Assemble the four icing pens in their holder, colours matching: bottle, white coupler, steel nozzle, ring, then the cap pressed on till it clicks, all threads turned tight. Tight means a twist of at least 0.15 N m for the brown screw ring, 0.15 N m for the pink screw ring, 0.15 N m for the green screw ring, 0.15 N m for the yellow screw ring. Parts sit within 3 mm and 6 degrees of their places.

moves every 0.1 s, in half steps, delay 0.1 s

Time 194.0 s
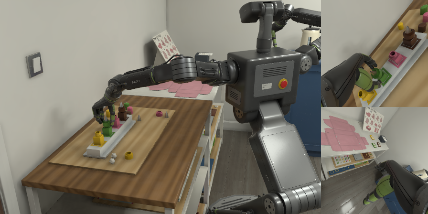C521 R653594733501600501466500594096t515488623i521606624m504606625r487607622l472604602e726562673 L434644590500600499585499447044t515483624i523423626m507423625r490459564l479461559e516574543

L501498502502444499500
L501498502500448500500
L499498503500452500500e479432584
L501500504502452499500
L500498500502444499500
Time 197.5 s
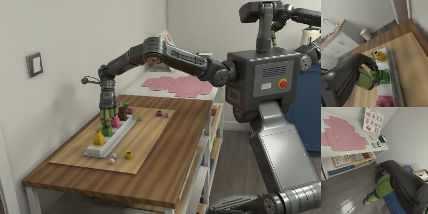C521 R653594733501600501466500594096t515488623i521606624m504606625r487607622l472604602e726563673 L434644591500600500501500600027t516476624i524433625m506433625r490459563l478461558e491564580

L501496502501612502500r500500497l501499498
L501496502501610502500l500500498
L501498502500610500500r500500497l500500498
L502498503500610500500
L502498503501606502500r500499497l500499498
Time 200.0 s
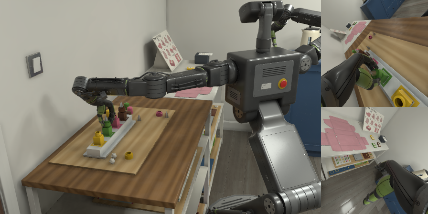C521 R653594733501600501466500594096t515488623i521606624m504606625r487607622l472604602e726563673 L434645590500600501442501419027t515475624i524434626m506433625r490458556l478459551e490596565

hold
hold
L501498502499496498500t501482495i498510497m499509497
L501498502500492500500t501492499i499504499m500504499
L501498502500478500500t500501500i500499500m500499500
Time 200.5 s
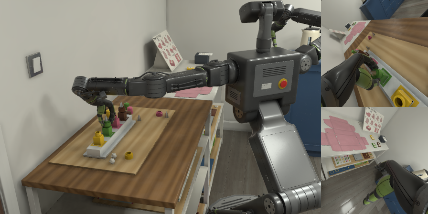C521 R653594733501600501466500594096t515488623i521606624m504606625r487607622l472604602e726563673 L435645590501600501443501418027t513475624i524434626m507432626r490457556l478459551e489596566

L501498502498456501500t501503500i500497500m500497500
L501498502498424501500t500504500i500495500m500495500
L503498501500398500500t501508500i500489500m500492500r500501504l500500502
L503496501502384499500t501505500i500492500l500501503e591474412
L501496502500382500500t501502500m499497500r500503504l501502506
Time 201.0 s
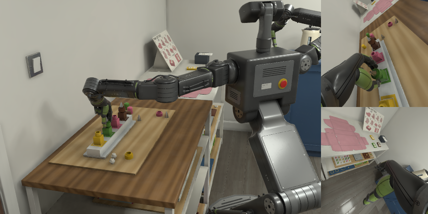C521 R653594733501600501466500594096t515488623i521606624m504606625r487607622l472604602e726563673 L434645590500600500503500400042t514482624i524425626m507425626r490458558l478459552e501595551

L501496504500394500500i499500500r500501505
L501498504501406502500m499501499r500501505l500500503
L499498503501416502500r500500504l500500502
L501498502501432502500l500500502
L499498503500444500500r500500502
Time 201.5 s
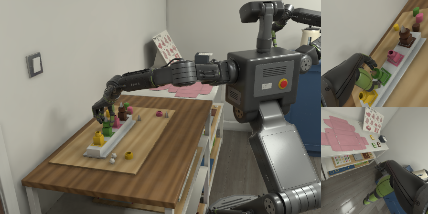C521 R653594733501600501466500594096t515488623i521606624m504606625r487607622l472604602e726562673 L434645590500600500580500440044t514483624i523424626m506424625r490460565l478460558e516578542

L498498501500448500500r500500501
L499498503502448499500e481392583
L501498502502450499500e476398601
L502498503500452500500e479430587
L502500503500454500500e489474541
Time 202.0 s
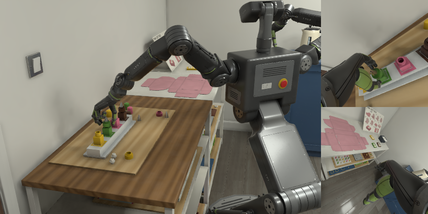C521 R653594733501600501466500594096t515488623i521606624m504606625r487607622l472604602e726562673 L434644590500600500598500483044t514483624i523424626m506424625r490460566l478460559e513551560

L500500500500454500500e494506499
L497498499501456502500
L497496499500444500500
L498498501499416498500
L499498503500392500500
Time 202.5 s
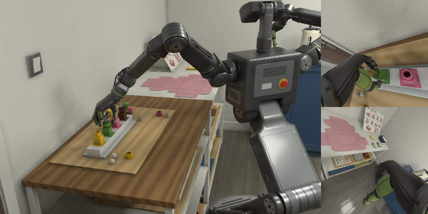C521 R653594733501600501466499594096t515488623i521606624m504606625r487607622l472604602e726562673 L434644590500600500595500531044t514483624i523424626m506424625r490460566l478460559e510549565

L499498503500382500500
L501500502499382498500
L503500501499382498500
L503500501499388498500
L503500501499402498500e458546541
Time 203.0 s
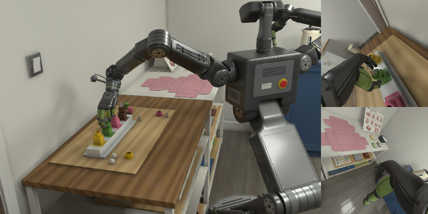C521 R653594733501600501466500594096t515488623i521606624m504606625r487607622l472604602e726562673 L434644590500600500518500598044t514483624i523424626m506424625r490460566l478460559e495557577

L503500501499430498500
L503498501500464500500
hold
hold
hold
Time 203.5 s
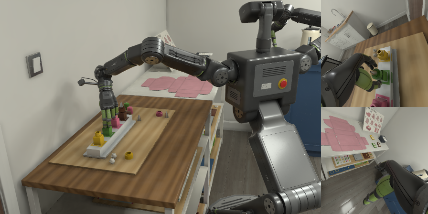C521 R653594733501600501466500594096t515488623i521606624m504606625r487607622l472604602e726562673 L434644590500600500475500597044t515483624i523424626m506424625r490460566l478460559e489565583

hold
Le499508491
Le498520479
L500498500e498526475
Le497524481
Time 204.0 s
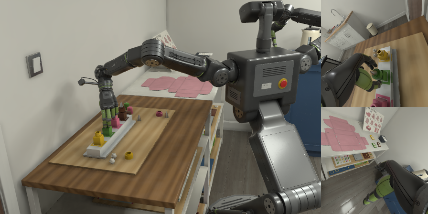C521 R653594733501600501466500594096t515488623i521606624m504606625r487607622l472604602e726562673 L434644591500600500475500597044t515483624i523424626m506424625r490460566l478460559e489567581

hold
L502498503
hold
hold
hold
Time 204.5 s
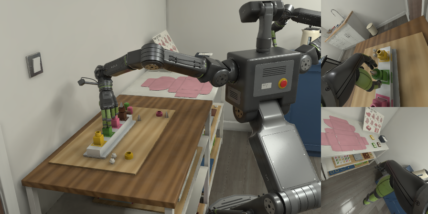C521 R653594733501600501466500594096t515488623i521606624m504606625r487607622l472604602e726562673 L434644591500600500475500597044t515483624i523424626m506424625r490460566l478460559e488570579

L500498500500504500500t500489500i500512500m500510500
L500498500500506500500t500488500i500513500m500511500
L501496502500508500500t500489500i500507499m500511500
L501496502500510500500t501499500i500503499m501500500
L501498502500520500500t502489497i499507498m500503498r500500499
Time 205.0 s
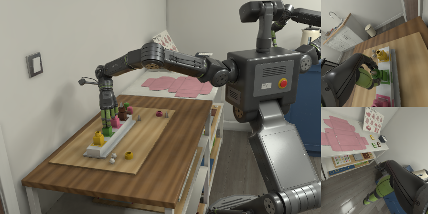C521 R653594733501600501466500594096t515488623i521606624m504606625r487607622l472604602e726562673 L434644590500600500480500598029t514476625i524432626m506433626r490460566l478460559e489569578

L501498502500536500500t502479493i499512497m500508496r500500497l500500498
L501498502501566502500t502472490i498516495m499512495l501500497
L501498502501592502500t502473491r500500497
L501496502501604502500m499512495r500500497l501499498
L501496502500606500500r500500497l500500498
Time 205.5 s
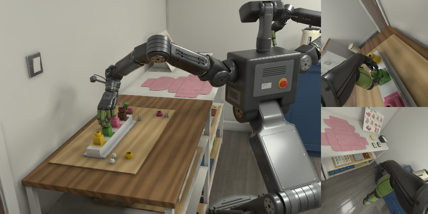C521 R653594733501600501466500594096t515488623i521606624m504606625r487607622l472604602e726562673 L434644591500600500536500593026t515474624i524433625m506433625r490460562l479460556e495561574

L502498503500606500500m500512496r500500497l500500498
L502498503501604502500
L502498503501602502500r500499497l500499498
L502498503501598502500
L502498503500582500500
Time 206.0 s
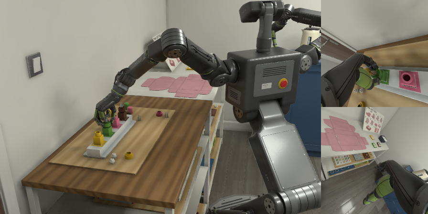C521 R653594733501600501466500594096t515488623i521606624m504606625r487607622l472604602e726562673 L434645590501600500597499523026t516474624i524433625m506433625r490460558l479459553e509554561

L502498503500564500500t501474491r500499498l500499498
L501498504501550502500
L501496504501528502500
Lr499498499
L501498504
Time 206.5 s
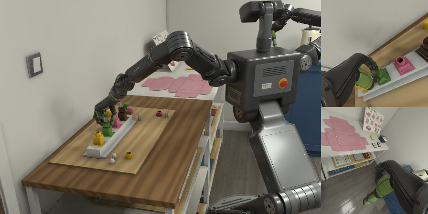C521 R653594733501600501466500594096t515488623i521606624m504606625r487607622l472604602e726562673 L434645590500600500597500477026t516474624i524433625m506433625r490458556l478458551e514555555

hold
L501498504500506500500
L502498503500524500500e512546461
L502498503500542500500
L502498503500550500500t499474491
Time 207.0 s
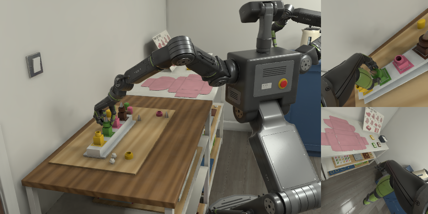C521 R653594733501600500466500594096t515488623i521606624m504606625r487607622l472604602e726562673 L434645590500600500594500467026t516474624i524433625m506433625r490457556l478458551e515559552

L502498503500552500500
L503498505500542500500
L504498507498522501500
Lt494474491m501510496
hold
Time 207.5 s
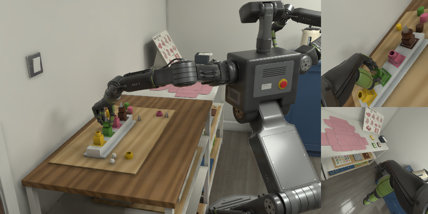C521 R653594733501600501466500594096t515488623i521606624m504606625r487607622l472604602e726563673 L434645590500600501579501439025t519474624i524433625m505434625r490457556l478458551e517577542

hold
L503498505499518498500
L503498505499530498500t492474491
L503498505500524500500
hold
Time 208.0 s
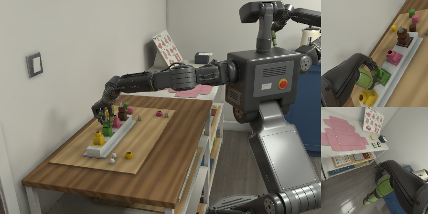C521 R653594733501600501466500594096t515488623i521606624m504606625r487607622l472604602e726563673 L434645590500600501572500430025t519474624i524433625m505434624r490457556l478458551e516581541

hold
Lt490474490
Lt495480494i499512497m501507497
Lt497493498i500504499m500503499
L503496505t500501500i500499500m500499500
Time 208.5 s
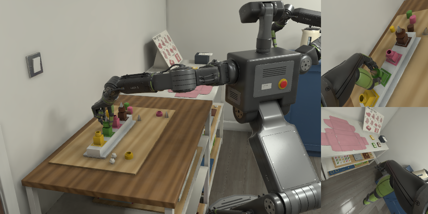C521 R653594733501600501466500594096t515488623i521606624m504606625r487607622l472604602e726563673 L434645590500600501570500429026t520474624i524433626m505434624r490457556l478458551e516583541

L503494505t499503500i500497500m500497500
L503490505t499505500i500495500m500495500
L503472501t497508500i500492500m501491500r500502504l501502502
L502452496t496506500r500501504l501503503
L503436483498504501500t497503500r500502507l500501504
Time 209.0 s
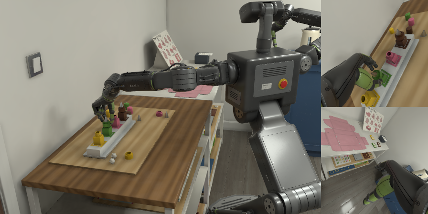C521 R653594733501600501466500594096t515488623i521606624m504606625r487607622l472604602e726563673 L435641591500600501569500428041t518482624i524426626m505426625r490458558l478459552e516582541

L509434467498508501500t498500500r500500504l500501503
L521458438500516500500r500500502
L529494411500522500500r500500502l501500502
L532526397500528500500r500500502l501500502
L531550399499530498500t499500500r500500502
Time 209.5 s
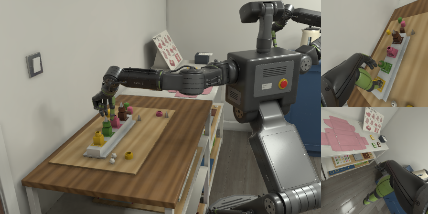C521 R653594733501600501466500594096t515488623i521606624m504606625r487607622l472604602e726563673 L440632574500600500559501419044t516483624i524424626m506423625r490459563l479461556e523584537

L528566413499530498500r500500502l500500502e510544491
L523572431500526500500
L514568457498520501500r500501501l500500502
L507556481498512501500r500501501
L502536496497506499500
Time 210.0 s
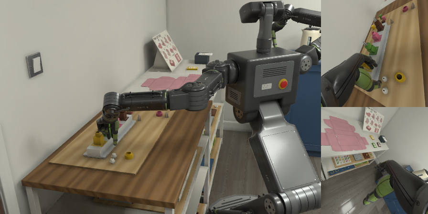C521 R653594733501600501466500594096t515488623i521606624m504606625r487607622l472604602e726562673 L446650555500600501539501408045t515483624i524424626m506423625r490459566l478461559e526597534

L501518502
L499506503500502500500
L501502502
hold
hold
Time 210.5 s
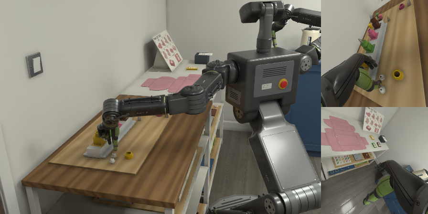C521 R653594733501600501466500594096t515488623i521606624m504606625r487607622l472604602e726562673 L446654555500600501537501407045t515483624i524424626m506423625r490460566l478461560e525600535

hold
L499514498t500495500i500506500m500509501
L498530497
L498534497t500495500i500506500m500505500
L500528500t500496500i500505500m500503500
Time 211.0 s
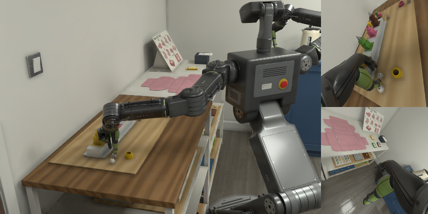C521 R653594733501600501466500594096t515488623i521606624m504606625r487607622l472604602e726562673 L446659554500600501537501407034t515479624i524429626m506431626r490460566l478461560e524602535

L501526502t500496500
L501522502t500499500i500502500m500501500
L499512503t500493499i499504499m500504499r500500499l501500499
Lt500498500i499500500m500500499r500499500l501500500
Li500499500r500499500
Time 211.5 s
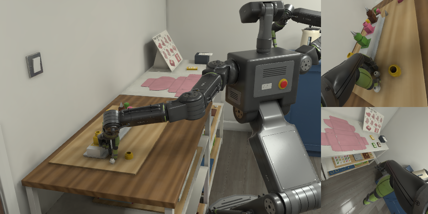C521 R653594733501600501466500594096t515488623i521606624m504606625r487607622l472604602e726562673 L446665554500600501537501407024t515473624i524434625m506434625r490460566l479461559e524606536

Lm500498500r500500501
Lt500496500i500505500m500504501
Lt500495500i500505500m500504501
Lt500495500i500505500m500505500
Lt500496500i500505500m500506500
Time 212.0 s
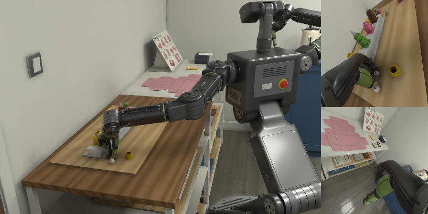C521 R653594733501600501466500594096t515488623i521606624m504606625r487607622l472604602e726562673 L446665554500600501537501407018t515470624i524437626m506436626r490460567l479461560e524606536

Lt500496500i500506500m500506500
Lt500501500i500501500m500505500
L501498502t500496499i500502499m500501499r500500499
Lt501491497i499503498m500501498r500500497l500500498
L501494502t501490497l500500497
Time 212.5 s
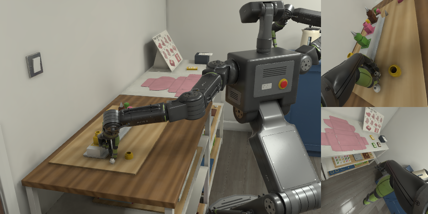C521 R653594733501600501466500594096t515488623i521606624m504606625r487607622l472604602e726562673 L446664554500600501537501407013t515469625i524440625m506441626r490460566l479461560e524606536

L502476503i499503499m500503499r500500497
L501452504t500495499m500505498r500500497l501500497
L498432504i500503500m500506498r500500497
L494420506r500500497l501499498e497456499
L485412517t500494499r500500497l500500498
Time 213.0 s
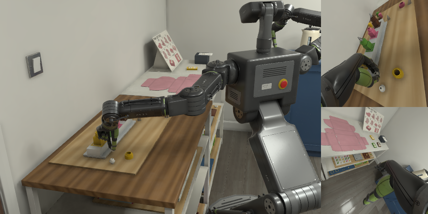C521 R653594733501600501466500594096t515488623i521606624m504606625r487607622l472604602e726562673 L445654554500600500537500407009t515466624i523443625m506440626r490460561l479461555e524602535

L473414528
L451430545t500493498m500506497r500499498l500499498
L435450558
L439472556t500492498r500499498
L453488541t500493498r500499499l500499499
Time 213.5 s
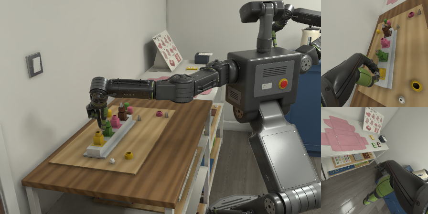C521 R653594733501600501466500594096t515488623i521606624m504606625r487607622l472604602e726562673 L434635565500600501536501407009t515465624i524443625m506440626r490459558l479460553e514592541

L474502522r499499499
L492508510r499499499
L499510503r499499499
L501508502
L499506503
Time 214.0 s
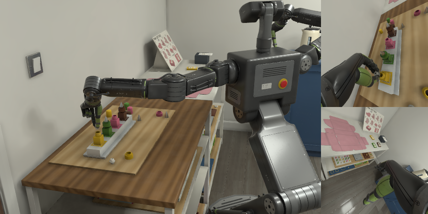C521 R653594733501600501466500594096t515488623i521606624m504606625r487607622l472604602e726563673 L428637568500600501537500407009t515465624i524443625m507440626r490458557l478459552e508592545

L502504503
L502502503
L501500502
hold
hold
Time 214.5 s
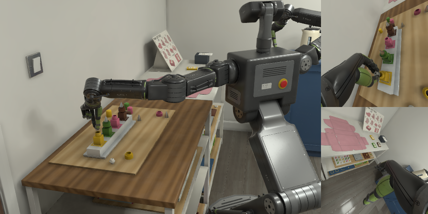C521 R653594733501600501466500594096t515488623i521606624m504606625r487607622l472604602e726562673 L428638569500600501537501407009t515465624i524443625m507440626r489458557l478459552e508593545

L504504502502500506500
L507510503504500509500
L506510501503500508500
L504506502
L502506503
